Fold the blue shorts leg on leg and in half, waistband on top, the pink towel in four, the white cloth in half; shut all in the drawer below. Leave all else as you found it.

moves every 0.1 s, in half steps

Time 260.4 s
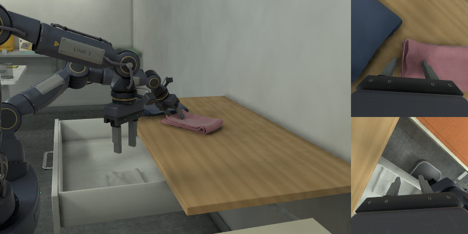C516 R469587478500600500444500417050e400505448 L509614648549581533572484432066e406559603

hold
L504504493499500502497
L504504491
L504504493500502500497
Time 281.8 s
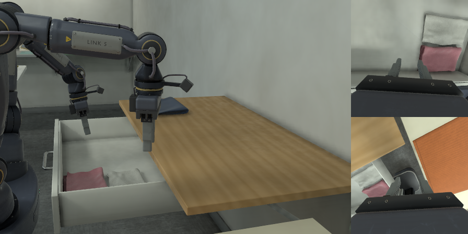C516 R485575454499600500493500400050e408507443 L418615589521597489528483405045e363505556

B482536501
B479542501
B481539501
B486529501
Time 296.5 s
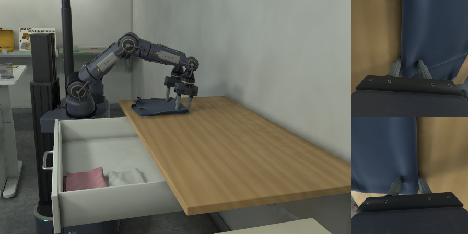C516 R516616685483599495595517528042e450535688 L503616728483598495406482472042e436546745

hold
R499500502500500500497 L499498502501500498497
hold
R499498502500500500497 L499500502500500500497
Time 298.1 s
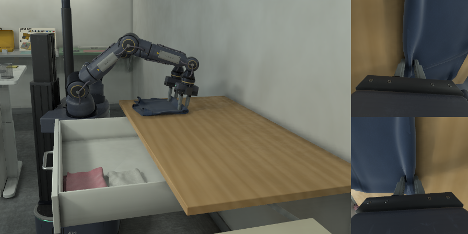C516 R516615685483598495595517528021e450535688 L503615728483598495406482472021e437546746

hold
R497500501500500500497 L496502503501500498497
hold
R497502501500500500497 L499502502500500500497
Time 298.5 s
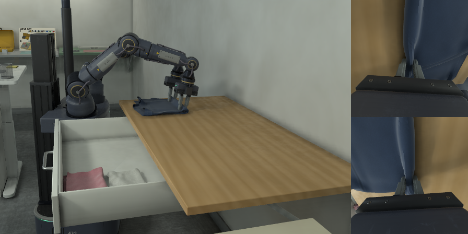C516 R516615685483598495595517528018e450535688 L503615728483598495405483472017e436545745

hold
hold
hold
L496502503
R496502500 L495502502
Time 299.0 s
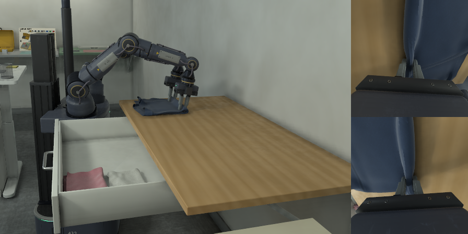C516 R516615685483598495595517528018e450535688 L503615728483598495406482472017e437546745

R493502501 L495504502
R491502500 L493504501
R490504497 L491504500
R490504497 L491504500
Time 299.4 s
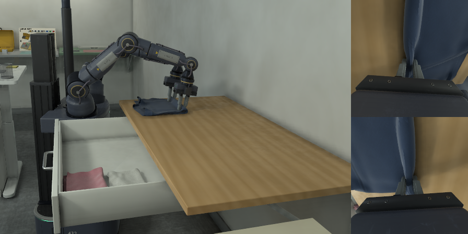C516 R515615685483599495595517528018e449534688 L502615728483598495405483472017e436545745

R492504498 L491504500
R492504498 L491506500
R489504499 L489506499
R489504499 L489506499
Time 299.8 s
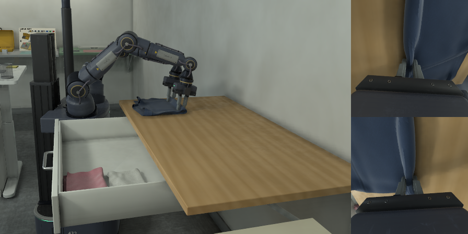C516 R514615685484599495595517528018e449533687 L501615728484599495405483472017e435544744

R490506497 L489506499
R490506497 L489506499
R490506497 L489508499
R490506497 L491508500
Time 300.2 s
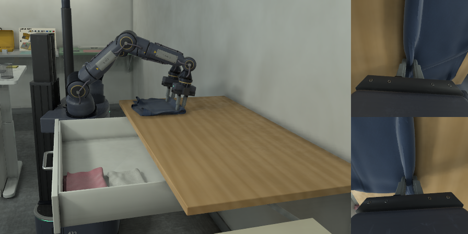C516 R512616684484599495595517528018e448532687 L500615727484599495405483472017e433544744

R492506498
L493508501
R494506499
hold
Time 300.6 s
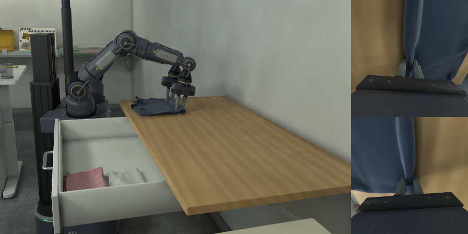C516 R512616684484599495595517528018e447532687 L499615727484599495405483472017e433543744

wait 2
R496506500500500500493 L495508502500500500493
hold
R494506499500500500493
L496508500
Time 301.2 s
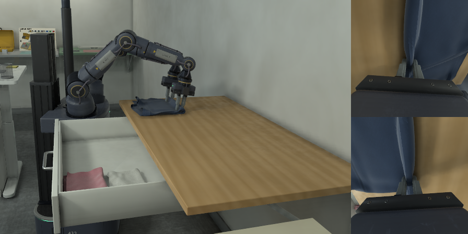C516 R512615684484599496595517528015e447531687 L499615727484599495405483472017e433543744

R496508500499500502494
L495510502502500501495
hold
hold
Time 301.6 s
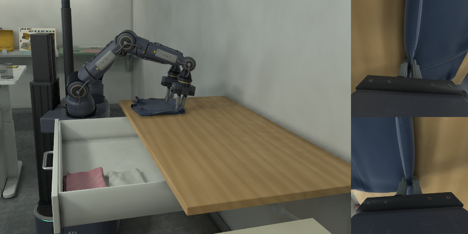C516 R512615684483598495594517528014e447532687 L499615727484599495405483472010e433543744

L496510503
R496508500500500500495 L496510503499500502496
hold
hold
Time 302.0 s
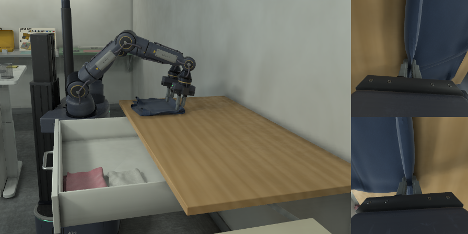C516 R512615684484599495595517528013e447532687 L499615727483598494405482472010e433543744

R494504499 L495504502
R492498498 L493498501
R490490497 L491490500502500501497
R489480499500500500492 L490482502503500499497
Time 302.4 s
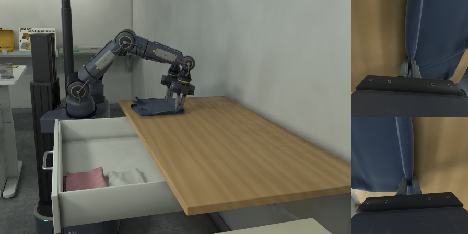C516 R511614684483599496594517528012e446531686 L499613727483598495406482472008e432543744

R489472499 L488474501501500498497
R489466499 L487468500
R487464498498500499496 L487466500
R486464497 L487466498
